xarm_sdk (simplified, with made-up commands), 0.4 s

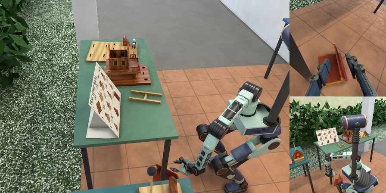R 465 52 306, 34 -65 -68, -59 -71 38, 45. Base. Camera 914 1163 1903, -14 -76 -63, -99 15 4
arm.set_servo_cartesian([464.9, 51.6, 305.7, 150.7, -38.7, -20.7])
arm.set_gripper_position(278)
base.move(0.0, 0.0, 0.0)

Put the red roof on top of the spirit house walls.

arm.set_servo_cartesian([464.8, 51.5, 270.5, 150.7, -38.7, -20.7])
base.move(0.0, -0.1, 0.0)
